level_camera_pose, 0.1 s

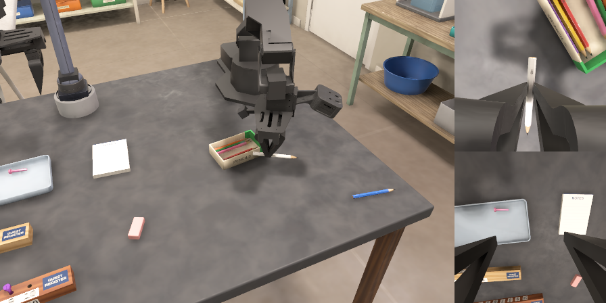R -381 328 577, 3 100 4, 94 -4 35, 66. L 72 448 547, 0 100 1, 19 -1 98, 6. Camera 513, -1 63 77, 100 2 0
R405582394503600504594496535066 L518612387500600501519499598006

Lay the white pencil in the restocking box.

L511612393500600501485499599000
